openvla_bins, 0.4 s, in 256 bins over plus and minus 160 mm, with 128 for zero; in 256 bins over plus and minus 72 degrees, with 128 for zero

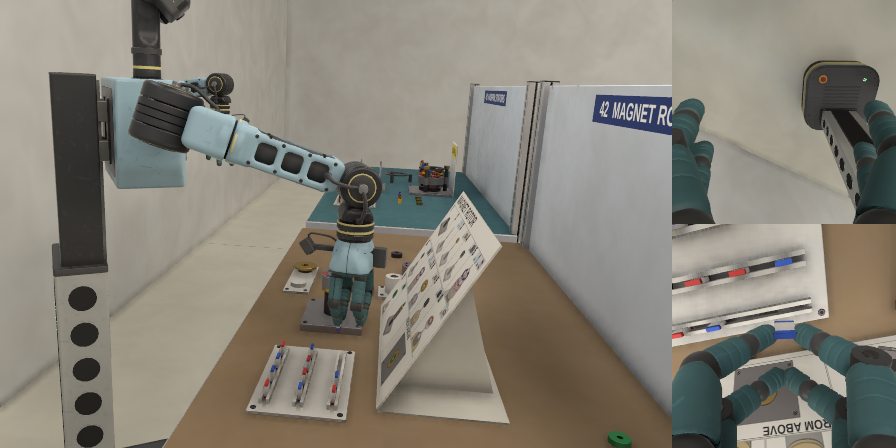R 24 153 966, -4 97 23, 28 -21 94, 10, tips 18 -12 131, 19 14 131, -19 6 127, -19 -6 127. L -355 -200 1788, -5 97 23, 43 23 -87, 112, tips 19 66 131, 19 -66 131, -19 -66 131, -19 66 131. Base. Camera 1314, 5 -97 -23

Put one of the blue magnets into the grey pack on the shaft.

124 69 175 127 157 135 0 128 128 128 128 128 128 128 128 128 128 128 128 128 128 128 128 128 128 255 128 128 128 128 128 128 128 128 128 128 128 128 128 128 128
